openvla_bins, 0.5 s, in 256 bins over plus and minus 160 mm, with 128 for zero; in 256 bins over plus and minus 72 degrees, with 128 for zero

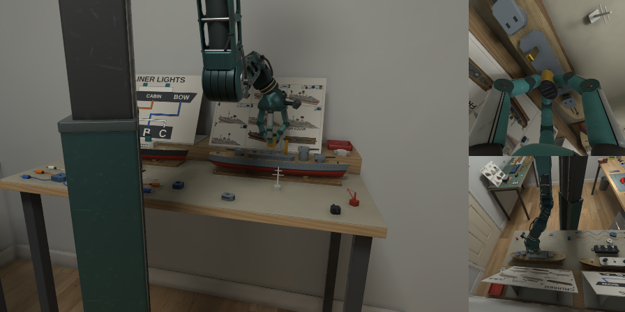R 123 -61 990, 1 95 32, -96 9 -26, 20, tips 0 -18 151, 18 10 152, -15 9 152. Base. Camera 322, 2 -97 -26

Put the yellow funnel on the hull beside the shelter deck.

127 135 131 122 127 130 10 128 128 128 128 128 128 128 128 128 128 128 128
